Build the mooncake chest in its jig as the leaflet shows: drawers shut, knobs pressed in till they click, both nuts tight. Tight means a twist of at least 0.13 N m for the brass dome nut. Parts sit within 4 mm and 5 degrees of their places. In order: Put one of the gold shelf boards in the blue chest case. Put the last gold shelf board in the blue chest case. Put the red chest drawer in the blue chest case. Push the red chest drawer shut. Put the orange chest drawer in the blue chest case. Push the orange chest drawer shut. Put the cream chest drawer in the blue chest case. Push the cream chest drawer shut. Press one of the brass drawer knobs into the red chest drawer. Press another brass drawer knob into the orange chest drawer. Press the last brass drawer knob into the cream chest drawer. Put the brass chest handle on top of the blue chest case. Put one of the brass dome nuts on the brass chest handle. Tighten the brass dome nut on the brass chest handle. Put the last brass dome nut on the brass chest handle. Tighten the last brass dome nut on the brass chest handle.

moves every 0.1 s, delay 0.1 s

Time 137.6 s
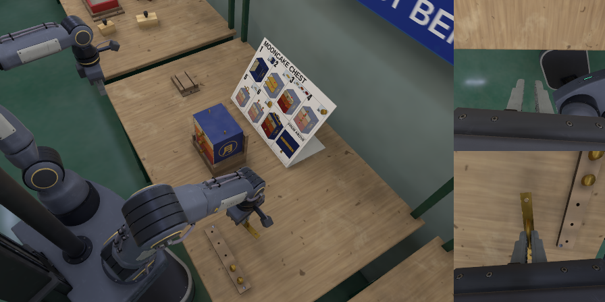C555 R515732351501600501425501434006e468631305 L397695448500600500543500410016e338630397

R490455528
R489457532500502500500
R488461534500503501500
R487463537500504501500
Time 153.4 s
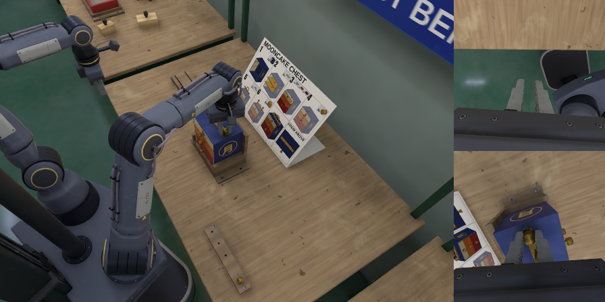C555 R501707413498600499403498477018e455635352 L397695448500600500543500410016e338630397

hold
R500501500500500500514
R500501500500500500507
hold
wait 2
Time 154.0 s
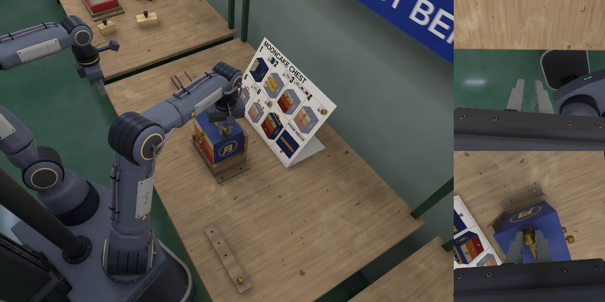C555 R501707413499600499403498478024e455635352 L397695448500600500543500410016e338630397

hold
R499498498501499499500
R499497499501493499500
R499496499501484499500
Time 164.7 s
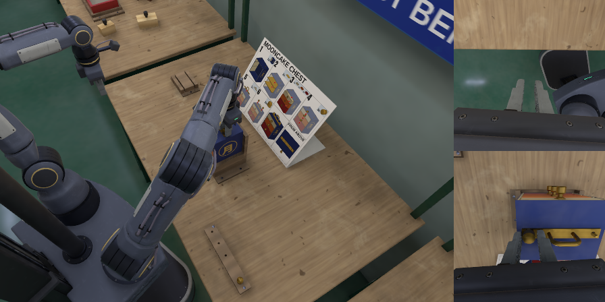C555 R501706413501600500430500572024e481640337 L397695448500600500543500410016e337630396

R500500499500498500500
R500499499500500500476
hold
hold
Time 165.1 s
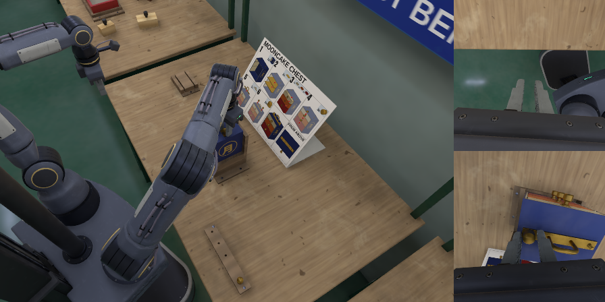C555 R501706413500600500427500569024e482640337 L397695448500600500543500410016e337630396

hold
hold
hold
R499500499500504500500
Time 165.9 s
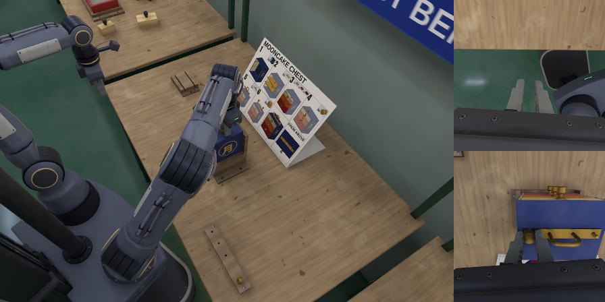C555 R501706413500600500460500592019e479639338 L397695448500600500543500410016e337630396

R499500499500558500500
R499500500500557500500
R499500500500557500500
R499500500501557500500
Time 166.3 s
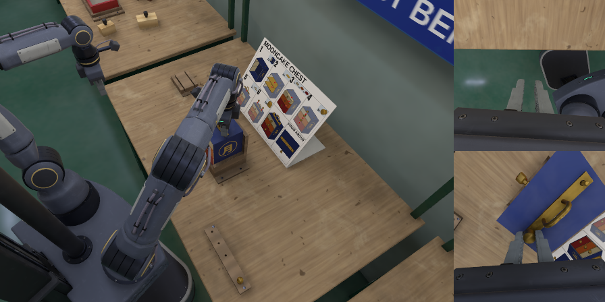C555 R501706413500600500539500592019e476637339 L397695448500600500543500410016e338630397

R499500500501558500500
R499500500501557500500
R499500500501557500500
R499500500501558500500
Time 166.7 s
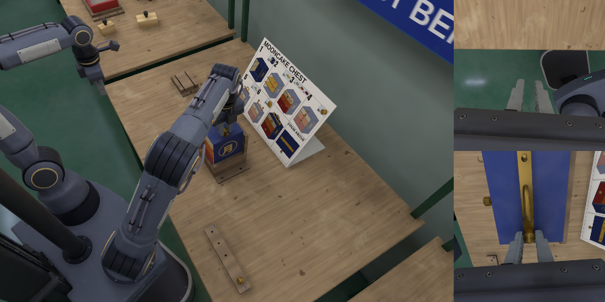C555 R501706413500600500594500534019e472636340 L397695448500600500543500410016e338630397

R500500500501557500500
R500500500500557500500e487498507
R500500500500557500500
R500500501500557500500
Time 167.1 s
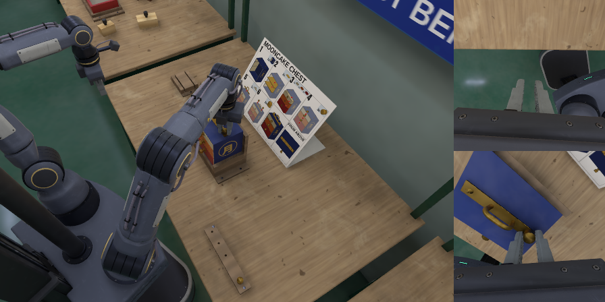C555 R501706413500600500590500456019e467635343 L397695448500600500543500410016e338630397

R500500500501558499500
R500500500501558499500
R500500500500557500500
R500500500500558500500
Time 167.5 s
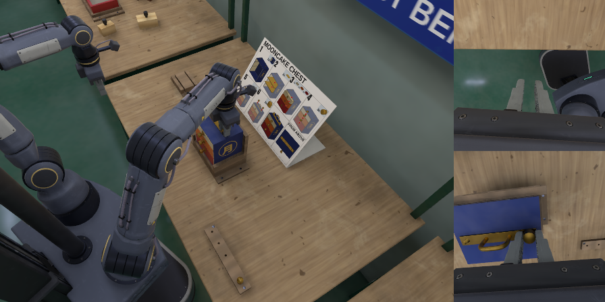C555 R501706413500600500528500404019e463634345 L397695448500600500543500410016e338630397

R501500500500557500500
R501500500501557500500
R501500499501558499500
R501500499500558499500
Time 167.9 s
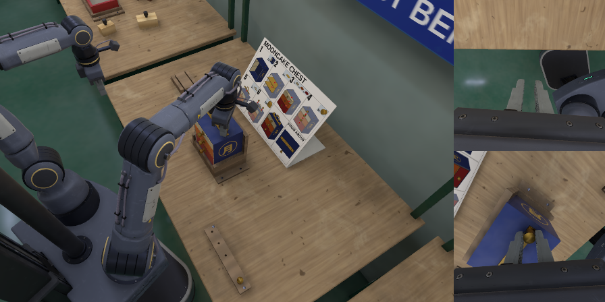C555 R501706413500600500450500414019e459634348 L397695448500600500543500410016e338630397

R500500499500557500500
R500500499500554500500
R500500499500535500500
hold
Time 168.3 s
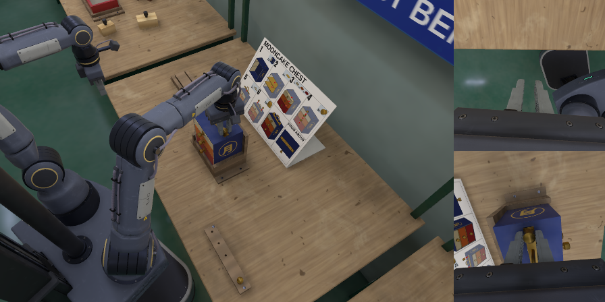C555 R501706413500600500404500473019e454635351 L397695448500600500543500410016e338630397

hold
hold
R500500499500500499514
R500500499500500499506
hold
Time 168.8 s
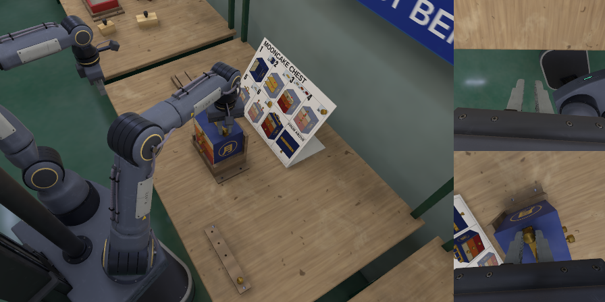C555 R501706413500600500402500478019e454635351 L397695448500600500543500410016e338630397

hold
R500499499500496500500
R500499499500489500500
R500499498500476500500
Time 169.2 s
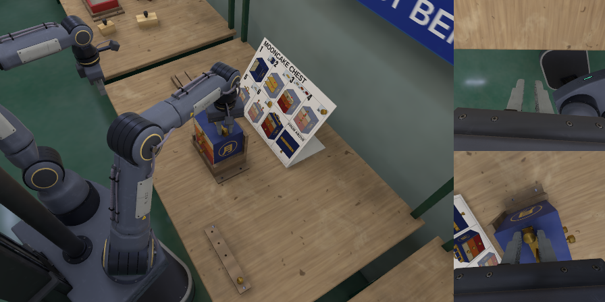C555 R501707413500600500403500474025e454635351 L397695448500600500543500410016e337630396

R500499498500460500500
R499499499500448500500
R500499499500444500500e510500494
R500500499500444500500
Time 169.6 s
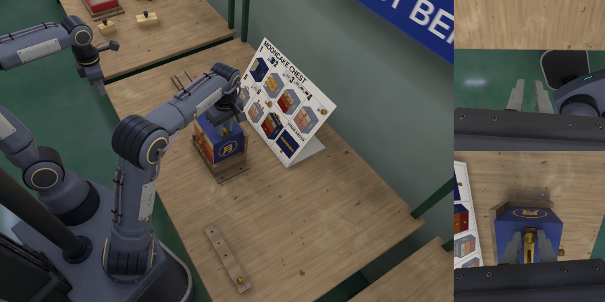C555 R501706413501600500434500425025e458634348 L397695448500600500543500410016e337630396

R500500499500444500500
R500499499500444500500
R500499499500444500500
R499499499500444500500
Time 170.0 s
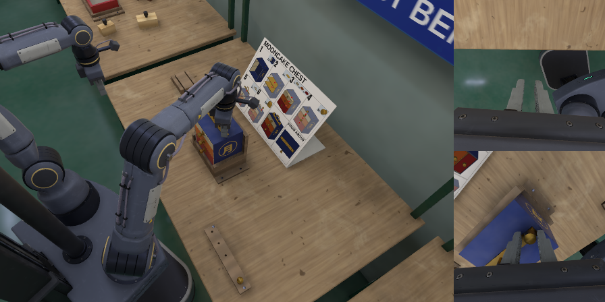C555 R501707413501600500508500400025e463634345 L397695448500600500543500410016e337630396

R499499498500445500500
R500499498500443500500
R500500499499444500500
R500500499499445500500
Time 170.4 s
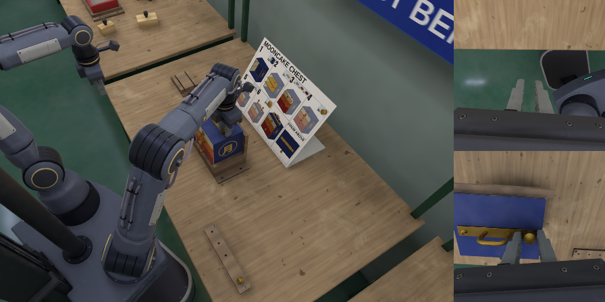C555 R501706413500600501576500436025e468635343 L397695448500600500543500410016e337630396

R499500499500444500500
R500499499500444500500
R500499499500443500500
R500499499500444500500
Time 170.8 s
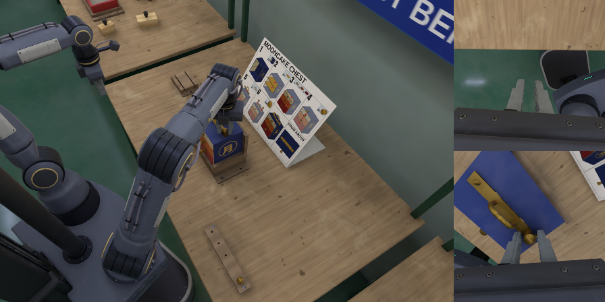C555 R501707413500600500600500510025e472636341 L397695448500600500543500410016e337630396

R499499499500445500500
R499499499500444500500
R500499499500444500500
R500500499500444500500
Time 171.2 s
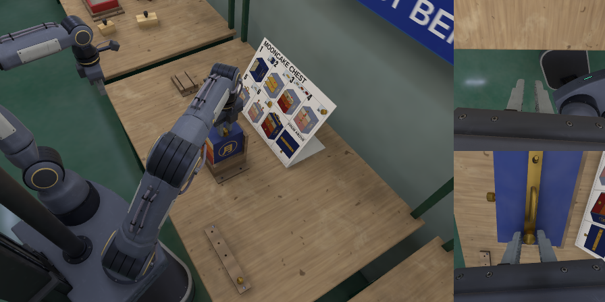C555 R501707413500600500563500577025e476638339 L397695448500600500543500410016e337630396

R500500499500443500500
R499500499501445500500e506502497
R499499499501443500500
R499499499500445500500
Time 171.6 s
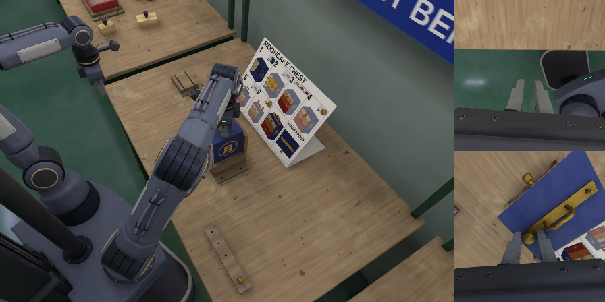C555 R501707413500600500488500599025e479639338 L397695448500600500543500410016e337630396

R500499499500445500500
R500500499500455500500
R500499498500476500500
hold
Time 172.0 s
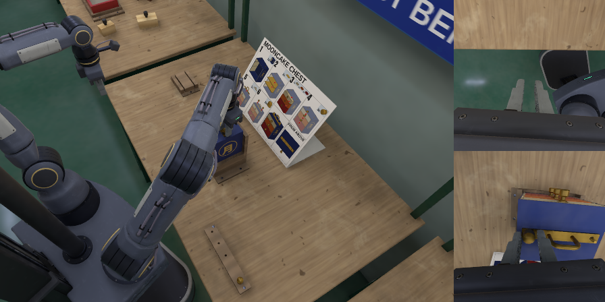C555 R501707413500600500428500570025e482640337 L397695448500600500543500410016e337630396

hold
R499500499500501500475
hold
hold
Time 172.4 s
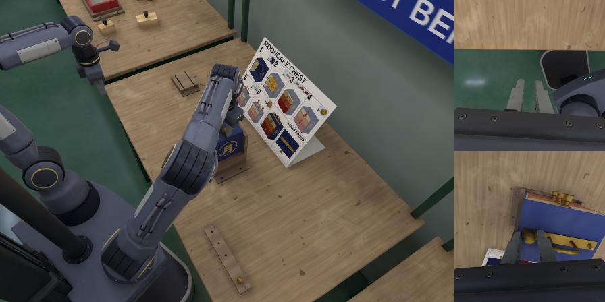C555 R501707413500600500427500569025e482640337 L397695448500600500543500410016e337630396

R500499499
hold
hold
R500499500501512500500
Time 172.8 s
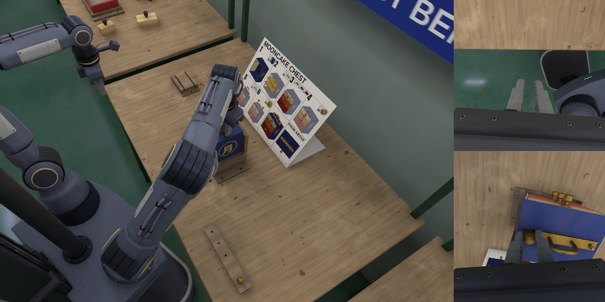C555 R501707413500600500427500569018e482640337 L397695448500600500543500410016e337630396

R500499500501533500500
R500499500500550500500
R500499500500558500500
R500499500500557499500
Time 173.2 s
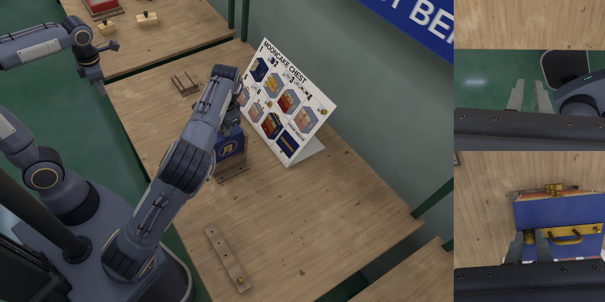C555 R501707413500600500469500595018e479639338 L397695448500600500543500410016e338630397

R500499500500558499500
R500499500500557499500
R500499500501559500500
R500499500501557500500
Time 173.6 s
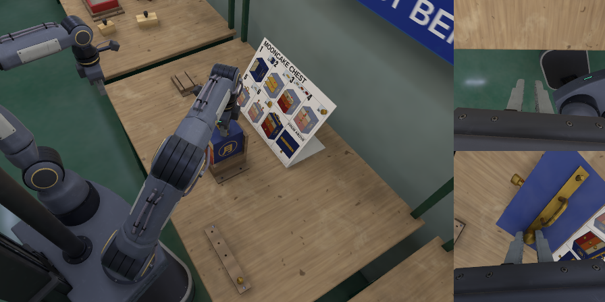C555 R501707413500600500548500588018e476637339 L397695448500600500543500410016e338630397

R500499500501558500500
R500499500500558500500
R500499500500558500500
R500499500500557500500
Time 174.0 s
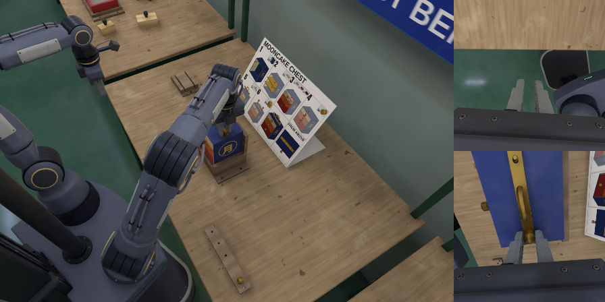C555 R501707413500600500597500525018e472636341 L397695448500600500543500410016e338630397

R500499500501558499500
R500499500501558499500e486496506
R500499500501558500500
R500499500500558500500
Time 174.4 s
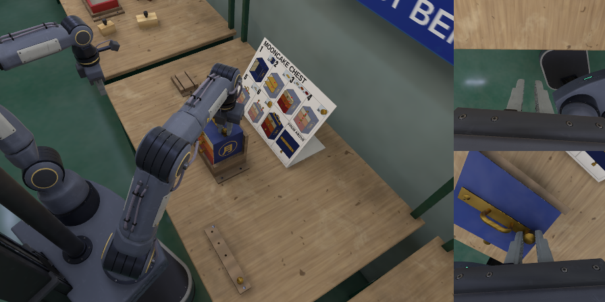C555 R501707413500600500585500447018e467635343 L397695448500600500543500410016e338630397

R500499500500558500500
R500499500500558500500
R500499500501558499500
R500499500501559499500
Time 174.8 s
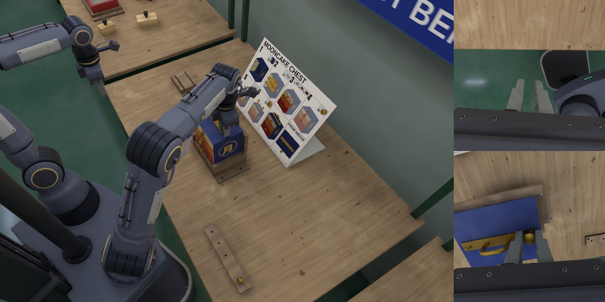C555 R501707413500600500520500402018e463634346 L397695448500600500543500410016e338630397

R500499500501558500500
R500499500501558500500
R500499500501557500500
R500499500500558500500
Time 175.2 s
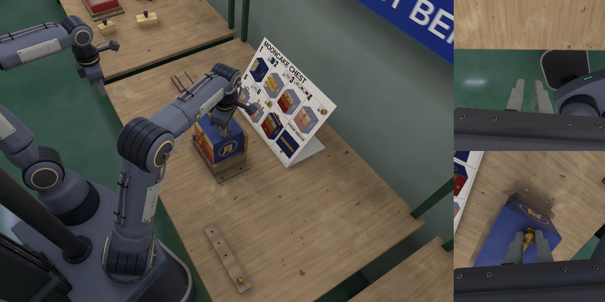C555 R501707413500600500441500419018e458634348 L397695448500600500543500410016e338630397

R500499500500557500500
R500499500500546499500
R500499500500524499500
hold
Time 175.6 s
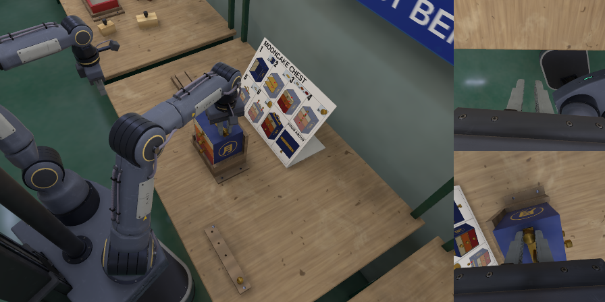C555 R501707413500600500403500475018e454635351 L397695448500600500543500410016e338630397

R500499500501501500500
hold
hold
R500499500501499499514
R500499500501499499507
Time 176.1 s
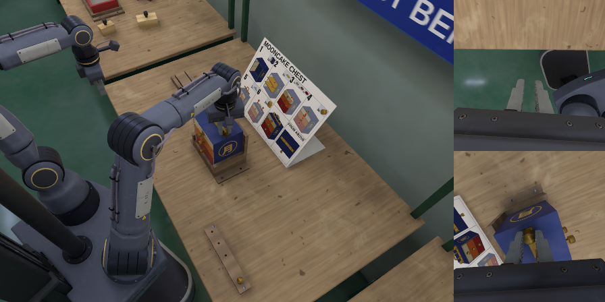C555 R501707413500600500402500478018e454635351 L397695448500600500543500410016e338630397

hold
hold
R499500499500500500500
hold
